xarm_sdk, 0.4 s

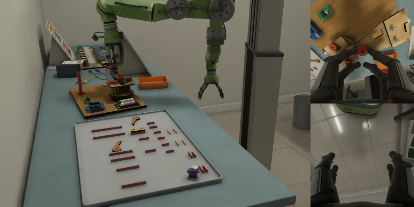R 71 -458 598, 0 0 -100, 99 13 0, 126, tips 18 -74 147, 18 74 147, -18 74 147, -18 -74 147. L 552 136 975, -10 0 -99, -9 -100 1, 26, tips 19 21 147, 18 -21 147, -18 -11 143, -18 10 143. Base. Camera 270 1523 1314, 8 -93 -36, -100 -7 -3
right.set_servo_cartesian([70.8, -458.4, 598.0, 180.0, -0.1, 97.6])
right.set_gripper_position(850)
right.move_thumb(18.4, -73.9, 146.7)
right.move_index(18.4, 73.7, 146.7)
right.move_middle(-18.4, 73.7, 146.7)
right.move_ring(-18.4, -73.7, 146.7)
left.set_servo_cartesian([552.0, 135.6, 975.3, 179.7, 6.0, -4.9])
left.set_gripper_position(173)
left.move_thumb(18.9, 20.8, 146.7)
left.move_index(18.4, -20.9, 146.7)
left.move_middle(-18.4, -10.9, 143.1)
left.move_ring(-18.4, 10.0, 142.8)
base.move(0.0, 0.0, 0.0)

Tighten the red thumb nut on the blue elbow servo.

right.set_servo_cartesian([70.9, -458.4, 598.0, 180.0, -0.1, 97.6])
right.move_thumb(18.4, -73.8, 146.7)
right.move_index(18.4, 73.6, 146.7)
right.move_middle(-18.4, 73.6, 146.7)
right.move_ring(-18.4, -73.6, 146.7)
left.set_servo_cartesian([557.3, 121.7, 976.9, 180.1, 6.2, 46.4])
left.set_gripper_position(258)
left.move_thumb(19.0, 27.4, 146.6)
left.move_index(18.4, -27.8, 146.7)
left.move_middle(-18.4, -25.9, 147.0)
left.move_ring(-18.4, 25.0, 145.8)
base.move(0.0, -0.1, 0.0)
